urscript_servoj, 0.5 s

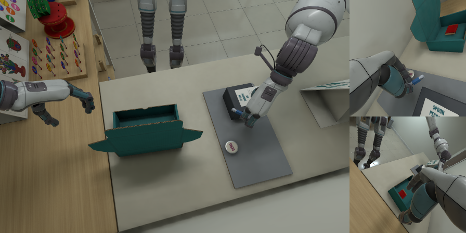R joints 93 37 -83 61 122 -87 -107, 788 -223 1055, 14 10 -99, -57 82 1, 77, tips 21 9 153, 29 106 155, 6 107 154. L joints 59 62 -56 97 68 -50 4, 715 355 946, 1 0 -100, -89 46 -1, 7, tips 22 -41 153, 30 -66 154, 5 -71 154. Torso joints 546. Base. Camera 1036 75 1633, -40 2 -92, -4 100 4
servoj([1.6244, 0.6456, -1.4567, 1.0576, 2.1265, -1.5250, -1.8617]) # right
rq_move(89) # right
set_thumb([0.021, 0.009, 0.153]) # right
set_index([0.029, 0.106, 0.155]) # right
set_middle([0.006, 0.107, 0.154]) # right
servoj([1.0306, 1.0761, -0.9802, 1.6941, 1.1924, -0.8686, 0.0640]) # left
rq_move(241) # left
set_thumb([0.022, -0.041, 0.153]) # left
set_index([0.030, -0.066, 0.154]) # left
set_middle([0.005, -0.071, 0.154]) # left
set_torso([0.546])
set_base([0.000, 0.000, 0.0000])

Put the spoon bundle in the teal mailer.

servoj([1.6223, 0.6441, -1.4569, 1.0535, 2.1269, -1.5255, -1.8644]) # right
servoj([1.0747, 0.9424, -1.0290, 1.7478, 1.2101, -0.9342, -0.0550]) # left
rq_move(255) # left
set_thumb([0.019, -0.050, 0.150]) # left
set_index([0.030, -0.062, 0.152]) # left
set_middle([0.007, -0.064, 0.152]) # left
set_base([0.000, 0.000, 0.0003])
